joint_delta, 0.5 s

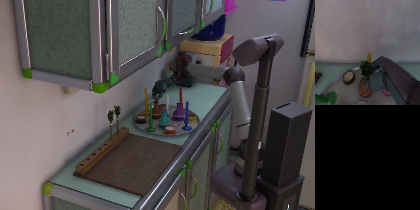R joints 23 46 24 57 28 54 -20, 723 30 121, -11 55 -83, 98 18 -2, 6, tips 15 34 124, 24 55 126, 6 55 125, -9 41 61, -21 40 55. Torso joints 549. Base. Camera -867 1236 976, 72 -55 -41, -60 -80 3

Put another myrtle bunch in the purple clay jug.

R500500500501500499499507t500499500i500505500m500505500r500500502l500499502
